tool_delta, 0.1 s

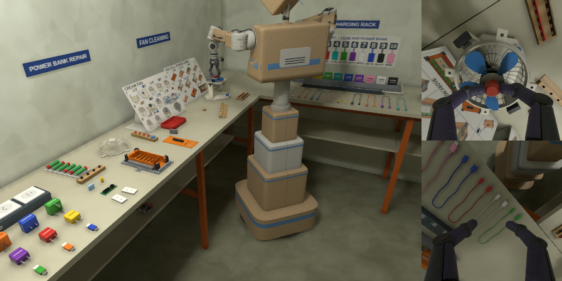R 610 540 2161, 0 100 0, -96 0 -27, 52, tips 0 -35 146, 0 34 147. L 9 586 2197, 0 100 0, 60 0 -80, 20, tips 0 19 129, 0 -18 129. Base. Camera 1587, -2 46 89, 100 4 0

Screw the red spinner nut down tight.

R500500500t500500500i500500500 L501501499501500558485t500490496i500514494 B500500500
